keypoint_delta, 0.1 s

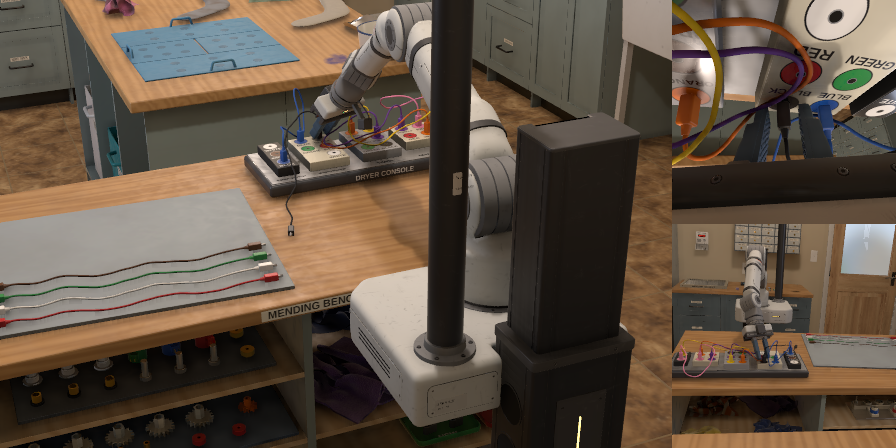R -55 859 2250, -42 78 46, -75 -1 -66, 26. Base. Camera 937, -1 44 90, 100 2 0

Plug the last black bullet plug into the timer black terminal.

R502493497500500500500500500
